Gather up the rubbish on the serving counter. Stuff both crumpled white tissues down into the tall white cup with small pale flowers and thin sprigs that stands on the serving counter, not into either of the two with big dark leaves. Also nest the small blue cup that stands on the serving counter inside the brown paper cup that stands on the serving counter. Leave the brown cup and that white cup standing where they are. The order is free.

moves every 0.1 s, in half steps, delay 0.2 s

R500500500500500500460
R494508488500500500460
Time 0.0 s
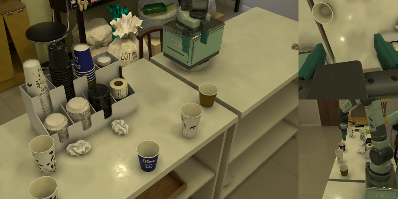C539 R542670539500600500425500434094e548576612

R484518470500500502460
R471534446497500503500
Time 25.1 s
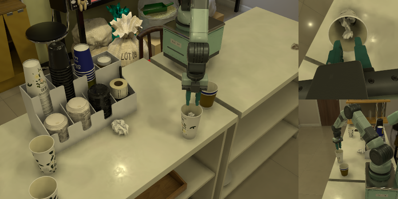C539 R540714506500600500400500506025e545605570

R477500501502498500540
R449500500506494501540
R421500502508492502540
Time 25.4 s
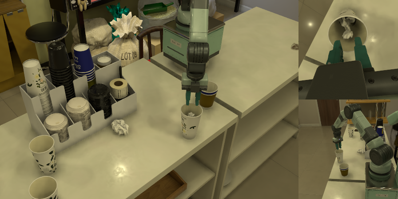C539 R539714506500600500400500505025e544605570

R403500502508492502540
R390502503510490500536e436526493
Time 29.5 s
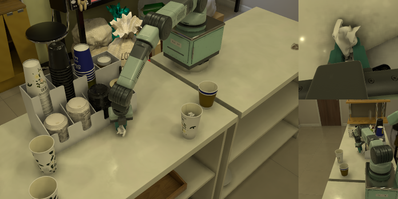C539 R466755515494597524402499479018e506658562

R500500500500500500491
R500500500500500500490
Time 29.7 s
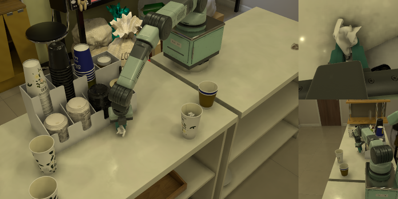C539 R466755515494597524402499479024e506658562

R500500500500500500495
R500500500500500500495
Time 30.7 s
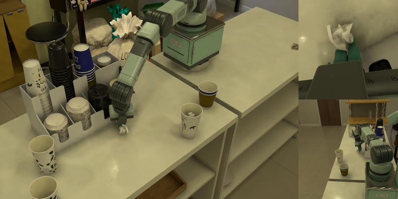C539 R468749513494597523402499479006e507651561

R576428489
R582432490496500499500
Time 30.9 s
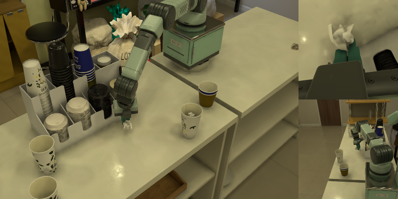C539 R475741512494598521402498479006e511642561

R584436491497500497500
R588438492497500497500
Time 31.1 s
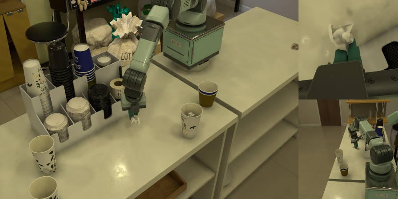C539 R484734511494598520402498479006e516633562

R590444492494500499500
R593448491494500499500
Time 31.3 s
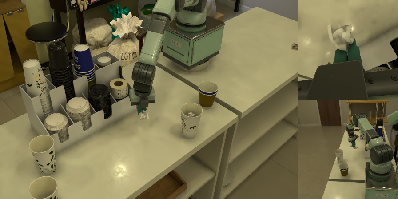C539 R493727510495598518402499479006e521625563

R594454491493500496500
R601460491491500496500
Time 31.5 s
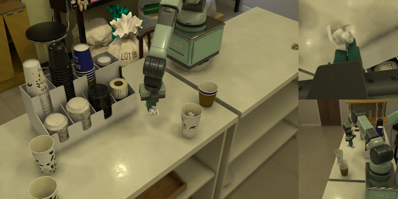C539 R503721509495599516402498479006e526619565

R603466491488500497500
R599476490488500497500
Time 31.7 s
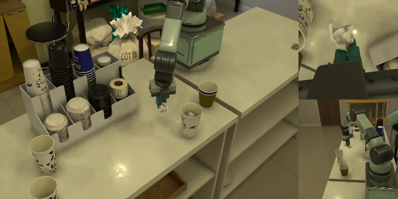C539 R514717508496599512402499479006e532613567

R601484491487500495500e535470516
R588492492487500495500
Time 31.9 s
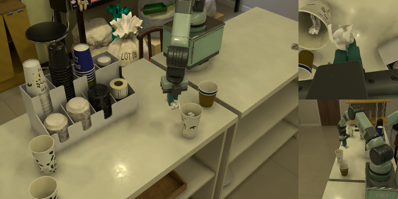C539 R525714507497600508402499479006e537609568

R563498494491500496500
R538500496495500497500
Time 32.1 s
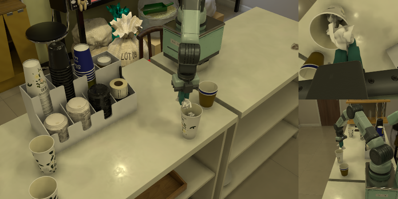C539 R535713506499600503402499479006e540606570

R515500499
hold
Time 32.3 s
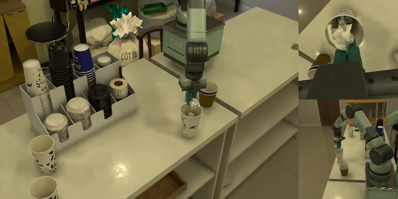C539 R539713506500600500402500479006e542605570

R500500500
hold
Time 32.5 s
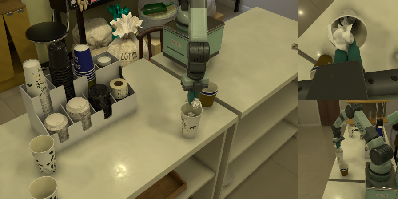C539 R540713506500600500402500479006e542605570

hold
hold
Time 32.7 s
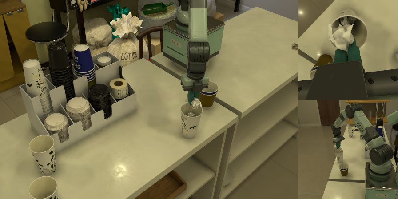C539 R540713506500600500402500479006e542605570

hold
hold
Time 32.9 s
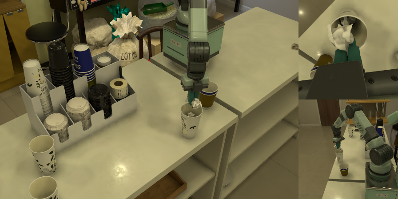C539 R540713506500600500402500479006e542605570

R500520500
R500540500
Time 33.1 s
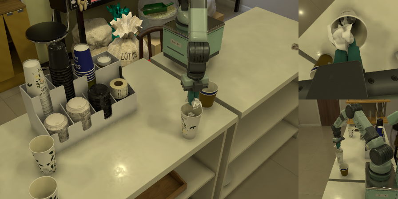C539 R540713506500600500402500479006e542605570

R500556500
R500564500
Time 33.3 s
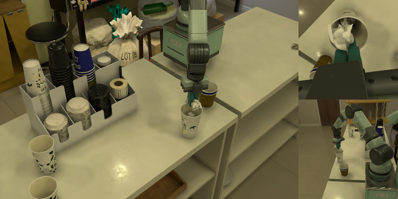C539 R540717506500600501402500479006e542607569

R500566500
R500564500498500500500
